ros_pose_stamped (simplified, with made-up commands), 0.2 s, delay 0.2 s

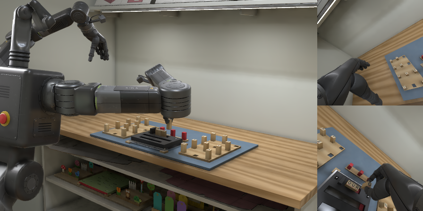R 511 -346 110, 0 0 -100, 98 -21 0, 4, tips 15 33 124, 16 59 125, 7 45 63, -10 42 56, -22 42 51. L 514 17 345, 0 0 -100, -100 0 0, 96, tips 15 12 123, 21 -106 124, 4 -106 125, -13 -107 122, -28 -104 102. Base. Camera -835 -1013 466, 87 46 -19, 47 -88 2
right_pose: {position: {x: 0.5110, y: -0.3459, z: 0.1104}, orientation: {x: 0.777, y: 0.630, z: -0.001, w: 0.001}}
right_gripper: {position: 0.0039}
right_thumb: {thumb_x: 0.0154, thumb_y: 0.0329, thumb_z: 0.1241}
right_index: {index_x: 0.0163, index_y: 0.0585, index_z: 0.1254}
right_middle: {middle_x: 0.0066, middle_y: 0.0450, middle_z: 0.0626}
right_ring: {ring_x: -0.0101, ring_y: 0.0422, ring_z: 0.0560}
right_little: {little_x: -0.0219, little_y: 0.0420, little_z: 0.0507}
left_pose: {position: {x: 0.5140, y: 0.0173, z: 0.3451}, orientation: {x: 0.707, y: -0.707, z: -0.001, w: 0.000}}
left_gripper: {position: 0.0960}
left_thumb: {thumb_x: 0.0151, thumb_y: 0.0120, thumb_z: 0.1231}
left_index: {index_x: 0.0211, index_y: -0.1057, index_z: 0.1242}
left_middle: {middle_x: 0.0040, middle_y: -0.1062, middle_z: 0.1253}
left_ring: {ring_x: -0.0125, ring_y: -0.1069, ring_z: 0.1215}
left_little: {little_x: -0.0281, little_y: -0.1044, little_z: 0.1022}
base: {forward: 0.0000, left: 0.0000, turn_left: 0.000}

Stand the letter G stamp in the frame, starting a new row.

right_pose: {position: {x: 0.4860, y: -0.2615, z: 0.1103}, orientation: {x: 0.776, y: 0.630, z: -0.002, w: 0.000}}
right_gripper: {position: 0.0000}
right_thumb: {thumb_x: 0.0161, thumb_y: 0.0439, thumb_z: 0.1211}
right_index: {index_x: 0.0178, index_y: 0.0474, index_z: 0.1216}
right_middle: {middle_x: 0.0066, middle_y: 0.0450, middle_z: 0.0624}
right_ring: {ring_x: -0.0106, ring_y: 0.0417, ring_z: 0.0565}
right_little: {little_x: -0.0214, little_y: 0.0417, little_z: 0.0509}
left_pose: {position: {x: 0.5141, y: 0.0175, z: 0.3451}, orientation: {x: 0.707, y: -0.707, z: -0.001, w: 0.000}}
